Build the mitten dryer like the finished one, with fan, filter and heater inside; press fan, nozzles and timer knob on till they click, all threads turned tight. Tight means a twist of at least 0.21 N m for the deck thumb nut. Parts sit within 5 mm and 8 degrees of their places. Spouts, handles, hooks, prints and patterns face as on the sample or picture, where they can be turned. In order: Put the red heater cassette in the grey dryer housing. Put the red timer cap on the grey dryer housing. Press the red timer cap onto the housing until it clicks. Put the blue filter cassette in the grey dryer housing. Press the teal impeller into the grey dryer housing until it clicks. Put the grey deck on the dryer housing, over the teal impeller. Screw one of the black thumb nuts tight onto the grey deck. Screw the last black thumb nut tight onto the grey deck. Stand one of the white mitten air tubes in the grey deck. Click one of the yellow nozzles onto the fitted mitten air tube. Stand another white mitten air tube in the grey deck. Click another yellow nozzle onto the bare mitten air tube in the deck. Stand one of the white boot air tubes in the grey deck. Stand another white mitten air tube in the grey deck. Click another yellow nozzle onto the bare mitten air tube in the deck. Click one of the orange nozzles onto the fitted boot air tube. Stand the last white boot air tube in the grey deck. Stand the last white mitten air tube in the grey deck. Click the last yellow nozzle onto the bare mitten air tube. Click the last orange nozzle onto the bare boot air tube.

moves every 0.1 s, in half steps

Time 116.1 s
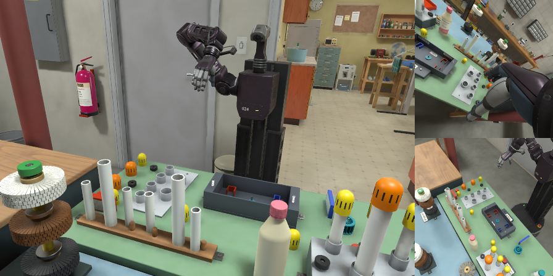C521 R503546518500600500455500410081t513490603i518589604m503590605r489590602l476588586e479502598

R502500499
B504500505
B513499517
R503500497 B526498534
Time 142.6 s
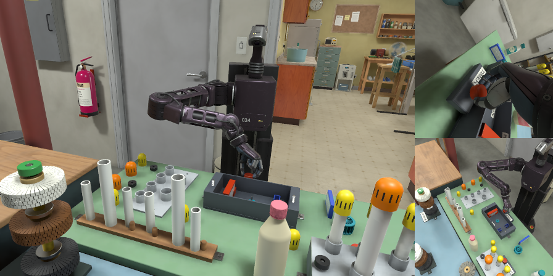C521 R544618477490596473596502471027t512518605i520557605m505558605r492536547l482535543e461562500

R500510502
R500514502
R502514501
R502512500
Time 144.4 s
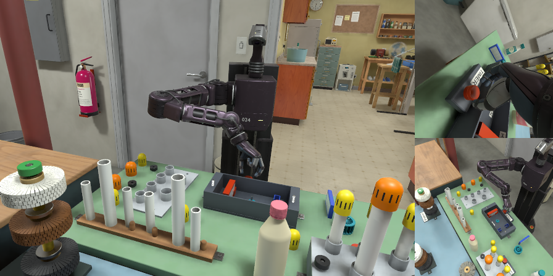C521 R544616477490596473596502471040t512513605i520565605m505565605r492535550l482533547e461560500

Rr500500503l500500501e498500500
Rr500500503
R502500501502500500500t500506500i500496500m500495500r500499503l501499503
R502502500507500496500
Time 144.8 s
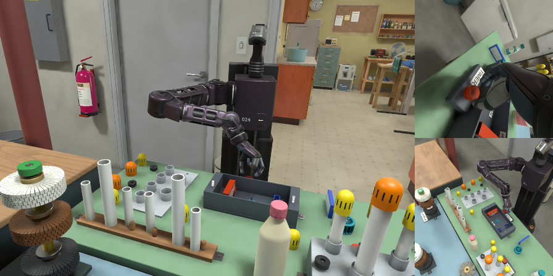C521 R544616477490596473596502471038t513514605i520564605m505565605r492534555l482533548e461560500

R500502498511500495500i500496500m500495500
R500502498513500495500t500505500i500496500m500495500l500500501
R500502498513500495500t500505500i500496500m500495500
R500502498513500495500t500505500i500496500m500495500
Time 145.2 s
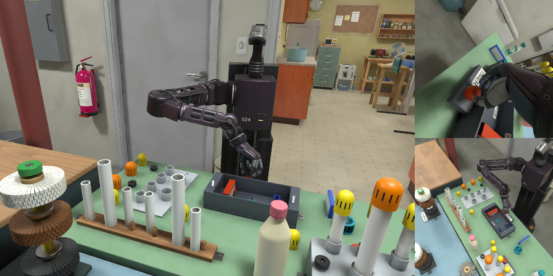C521 R544616477493598481596501472025t513521605i520559605m505558605r492534556l482533550e460559501

R500502498513500495500t500505500i500496500m500495500
R500502498514500497500t500505500i500496500m500495500
R502502500514500497500t500505500i500496500m500495500
R502502500513500495500t500505500i500496500m500495500
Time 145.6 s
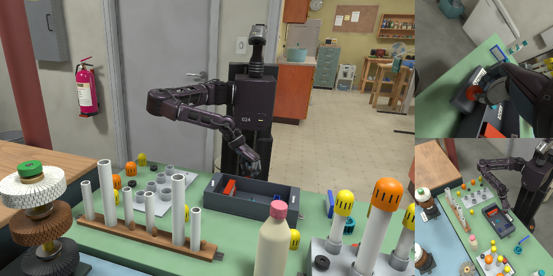C521 R544617476496599491596501472014t513527605i520554605m505552605r492534556l482533550e460558501

R500504500513500495500t500505500i500496500m500495500
R500504498513500495500t500505500i500496500m500495500
R500504498511500495500t500506500i500496501m500495500
R502506500t500506500i500496501m500495500
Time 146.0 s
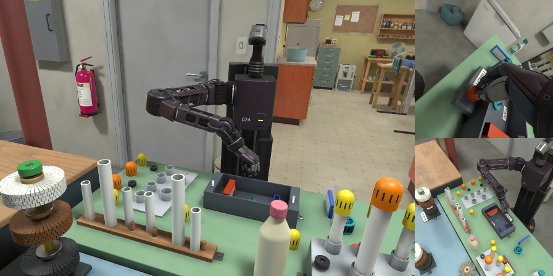C521 R543618476500600499596500472003t513533605i520550605m505546606r492534556l482533550e459558501

R502508501i500494500m500496500
R502510501t500502499i499494499m500499499
R500514502t502518492i498490496m500492495r500500499l500500499
R500518500t503528485i496487494m499486492r500500497l501500498
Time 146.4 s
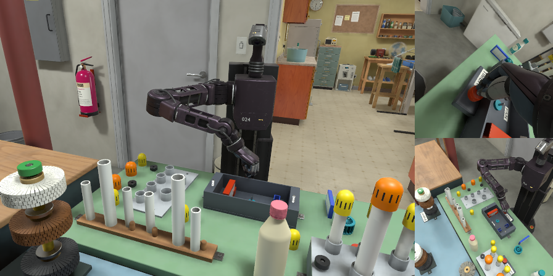C521 R544618476501600500596499472000t513537604i520543605m505543605r492534556l482533550e459559501

R500522500t507540470i495480488m498480486
R498524500t507539471m497481487l501500498
R498530499t507538472m498483488r500500498l500500498e501508498
R498534499r500500498
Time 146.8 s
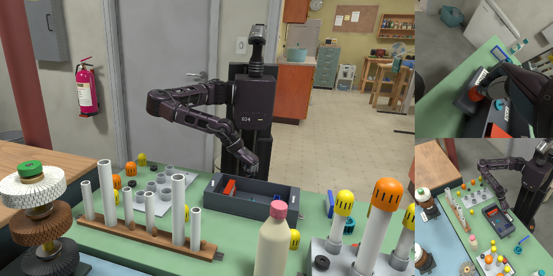C521 R543619477501600499596498472000t512540603i519541604m505540603r492534553l483533547e459559501

R503502495500500500500r500500498l500500498
R503502497502500501500r500500498
Rr500500498l501501498
Ri496483490r500500498
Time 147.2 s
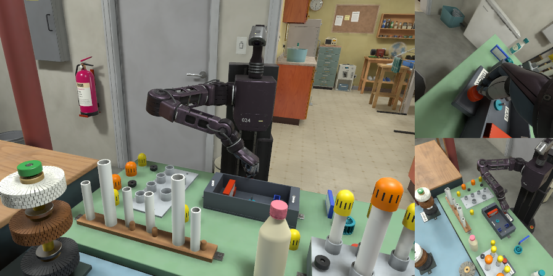C521 R544619476501600500596499472000t512540603i519541604m505540603r492533550l483533545e459558501

Rr499500498l500501498
Rr499501498
hold
R502498501500500502500t506531479i497488493m499488491r500501500l500500501
R502492501t502508494i501503500m500503499r500499502
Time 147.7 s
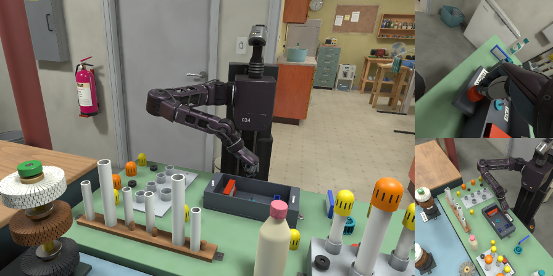C521 R544619476501600500596499472000t512540603i519541604m505540603r491534548l482534544e459558501

R506478500t499483501i502517502m500517502r500499505l500499504
R514464497t499475502i502517502m500521503l500499503
R536454487t498477502i501515501l501498503
R562452476i500508500r500500502l501499502
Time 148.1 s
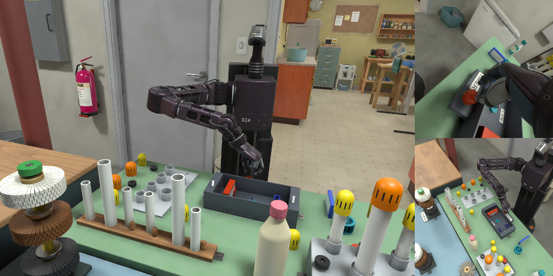C521 R546613475500600500596500472026t512521604i521558606m505559606r492533553l482533547e462555499

R588458465t500496500m500502500r500500502
R603470458i499501500
R610482454t501500500l500500501
R612494455t501501500i499499499m501499499r500501501
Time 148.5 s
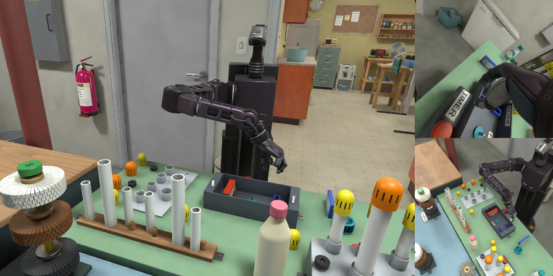C521 R565606467500600501596500472032t512517604i521562606m505562606r492533554l482532549e478552487

R610504456l500501501e608500454
R612510455
R610516456
R610522456
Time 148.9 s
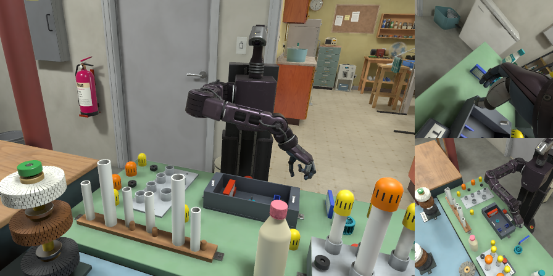C521 R586608458500600501596500472030t512518604i520561605m506561605r492534555l482533550e500553479

R606530455
R601538458
R580540467e589560502
R556536478e562562507
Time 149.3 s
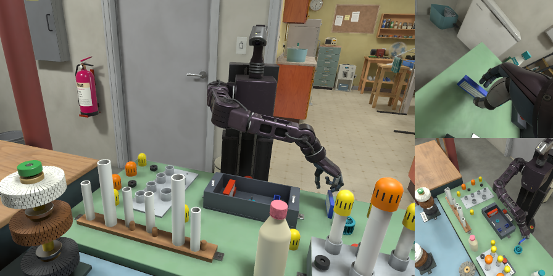C521 R606614450500600501596500472030t512518604i520561605m506561605r492534555l482533550e521562478

R528528487e534544506
Re513522503
hold
R500500502498502500500
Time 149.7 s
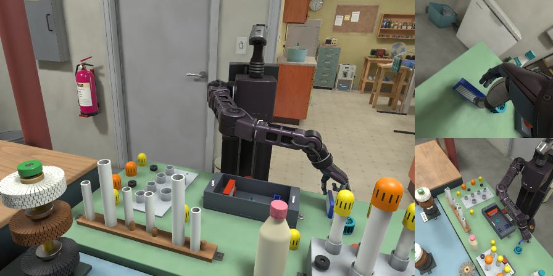C521 R609618448500600501596500472030t512518604i520561605m506561605r492534555l482533550e525568479

hold
hold
hold
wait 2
R499498502
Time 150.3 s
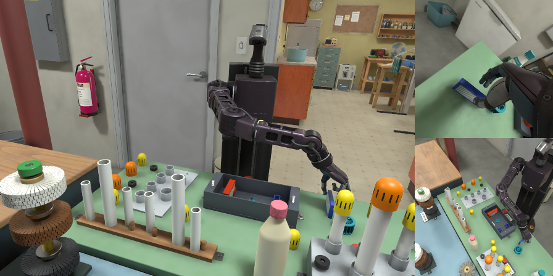C521 R609618448500600500596500471030t512518604i520561605m506561605r492534555l482533550e525568479

hold
hold
R500500502
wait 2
R500510502t500504500i500496500m500495500
R500518502
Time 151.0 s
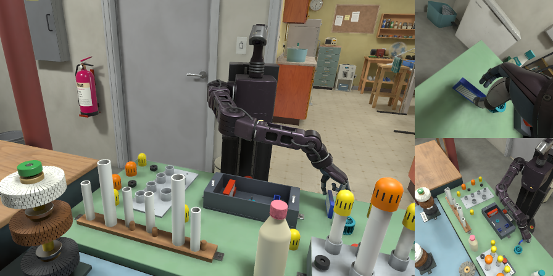C521 R609618448500600500596500471029t512518604i520560605m506560605r492534555l482533550e525568479

R500522502t500504500
R500518502t500504500i500497500m500495500
Ri500497500m500495500
Rt500504500i500497500
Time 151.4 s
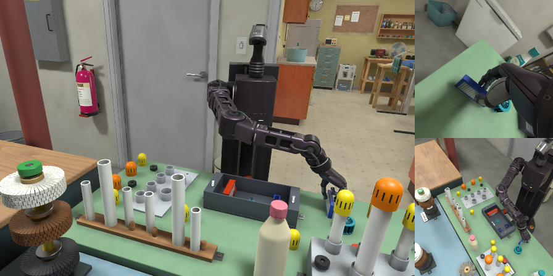C521 R609622448500600500596500471019t513523604i520555605m506553605r492534555l482533550e525570479

R502500501t500504500i500497500m500495500
Rt500504500i500497500m500495500
Rt500504500i500497500m500495500
R499496502t500499500i500496501m499500500
